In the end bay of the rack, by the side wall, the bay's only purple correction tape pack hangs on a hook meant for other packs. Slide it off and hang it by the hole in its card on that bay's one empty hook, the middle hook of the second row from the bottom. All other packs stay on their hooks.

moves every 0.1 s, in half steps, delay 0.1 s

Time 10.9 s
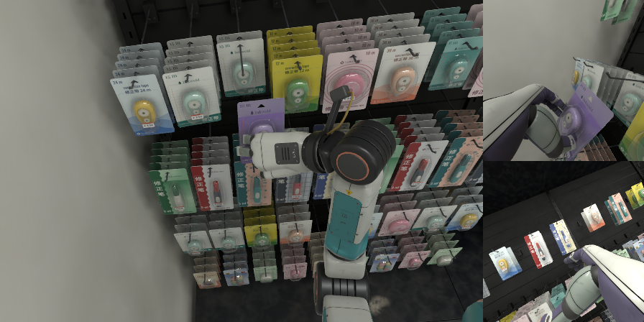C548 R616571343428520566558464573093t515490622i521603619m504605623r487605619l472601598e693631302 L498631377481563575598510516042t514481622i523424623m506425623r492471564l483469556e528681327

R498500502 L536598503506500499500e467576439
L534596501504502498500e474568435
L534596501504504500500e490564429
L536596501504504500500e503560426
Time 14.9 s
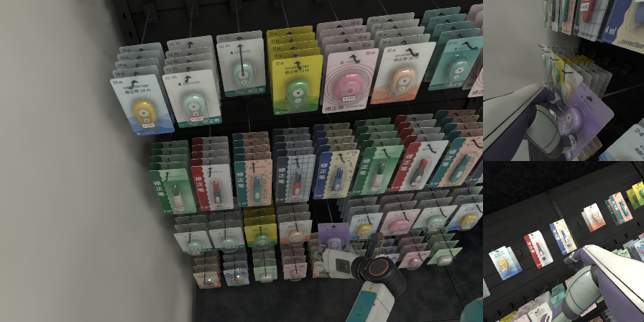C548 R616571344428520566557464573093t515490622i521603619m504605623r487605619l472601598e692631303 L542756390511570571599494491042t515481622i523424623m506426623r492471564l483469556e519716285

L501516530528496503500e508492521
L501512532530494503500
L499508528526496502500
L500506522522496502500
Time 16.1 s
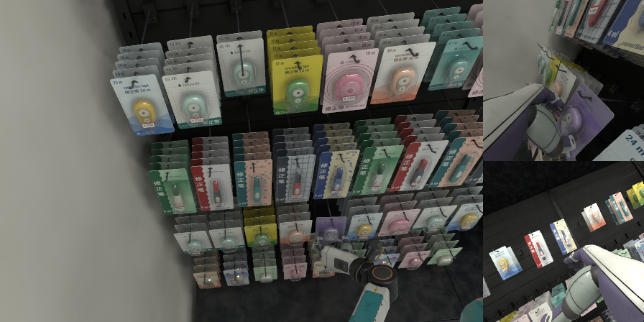C548 R616571344428520566557464574093t515490622i521603619m504605623r487605619l472601598e692631303 L541760401505545589600500495042t514481622i523424623m506426623r492471564l483469556e526713292

Lt500496499i500502500m500503499
L500498498t500501500i500499500m500499500r499500500l499500500
L500498496r499500500l499500500
L499500494m500499500r500500499l501500500
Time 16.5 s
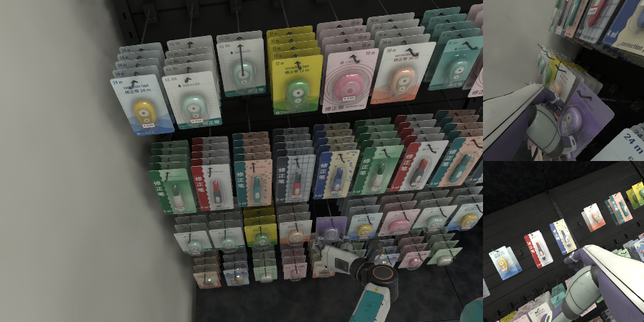C548 R616571344428520566557464573093t515490622i521603619m504605623r487605619l472601598e692631303 L541759401505544589600500495045t515483622i523423623m506424623r491471564l482469556e526713292

L499500492t499500500i500499500r501500500l501500500
L499498486t499502500i500497500m500497500
L501492470t500506500i500493500m500492500r500500503l500500502
L501484450t500509500i500490500m500489500l500500509
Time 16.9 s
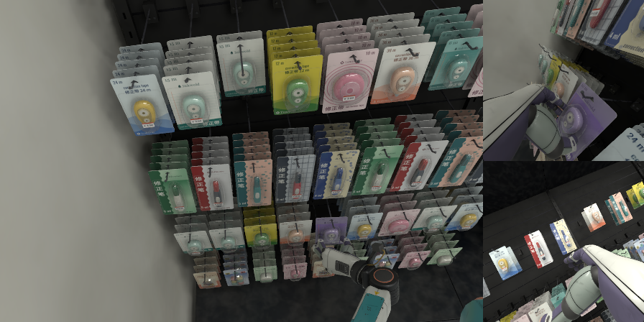C548 R616571344428520566557464573093t515490622i521603619m504605623r487605619l472601598e692631303 L542759399505545589600500495049t514485622i523420623m506422623r492471564l482469556e525714291

L502476432t500510500i500489500m500489500r499499508l500500506
L503470422t500510500i500490499m500490500l500499509
L503470422t500508500i500493499m500492500e472516435
L502474434i500497500r500499503l500498504e475510447
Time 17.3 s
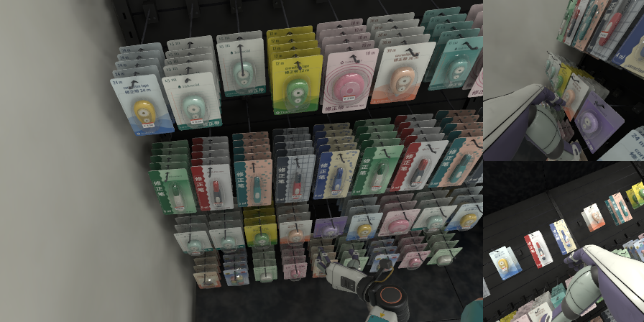C548 R616571343428519566557464573093t515490622i521603619m504605623r487605619l472601598e692631303 L542754383505545589600500494075t514497622i523407622m506408623r491471573l482469565e520719277

L500482456r500499503l501499502
L501488472r500499503l500499502
L501494486r500499503l500499502
Ll500499502
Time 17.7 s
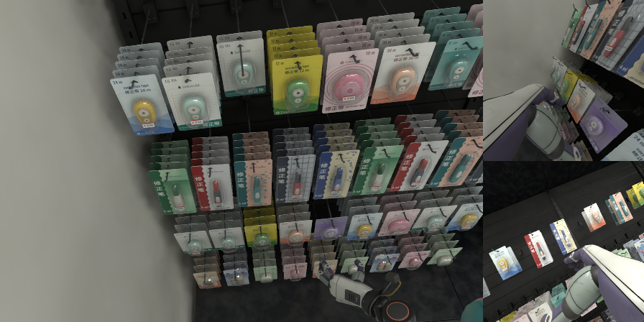C548 R616571344428520566557464573093t515490622i521603619m504605623r487605619l472601598e692631303 L542750375505545589600500495081t514500622i523405622m506405623r491469577l482468568e516720268

Ll501500502
hold
R502498496 Ll500500501
hold
hold
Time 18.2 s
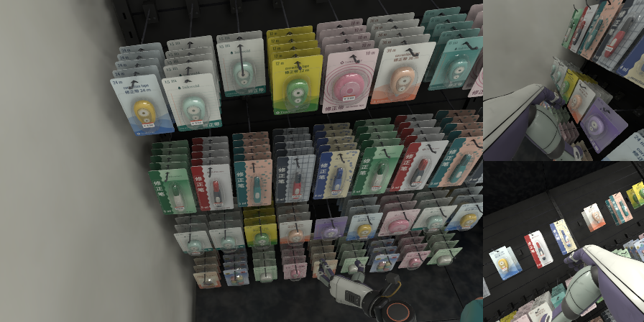C548 R616571344428520566557464573093t515490622i521603619m504605623r487605619l472601598e692631303 L542751375505544589600500495081t514500622i523405622m506405623r492469579l482468570e516720268

R500500500
hold
L500498500
hold
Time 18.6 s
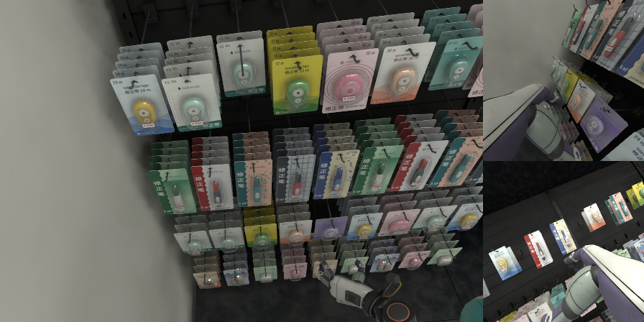C548 R616571344428520566557464573093t515490622i521603619m504605623r487605619l472601598e693631303 L542751375505545589600500495081t514500622i523405622m506405623r492469579l482468571e516720268

L500498500
R500500500
hold
hold
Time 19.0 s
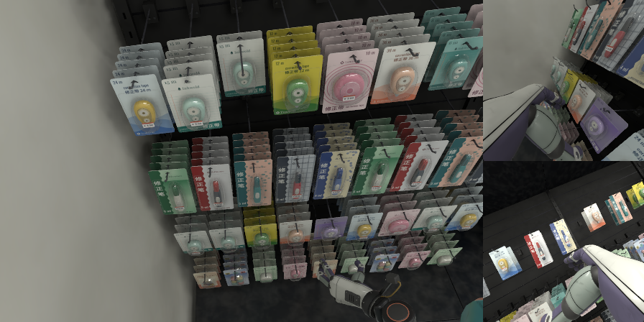C548 R616571344428520566557464573093t515490622i521603619m504605623r487605619l472601598e692631303 L542750375505544589600500495081t514500622i523405622m506405623r492469579l482468571e516720268

hold
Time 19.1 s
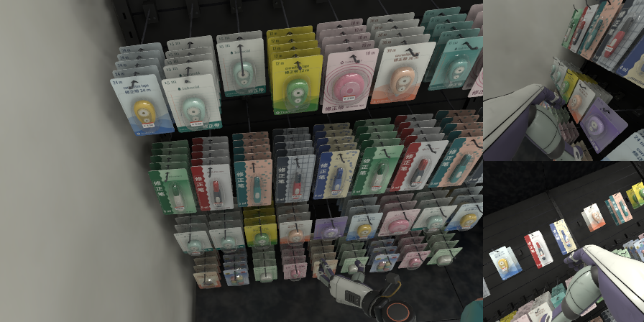C548 R616571344428520566557464573093t515490622i521603619m504605623r487605619l472601598e692631303 L542750375505544589600500495081t514500622i523405622m506405623r492469579l482468571e516720268

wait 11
R500498498
L498500500
R498500502
done
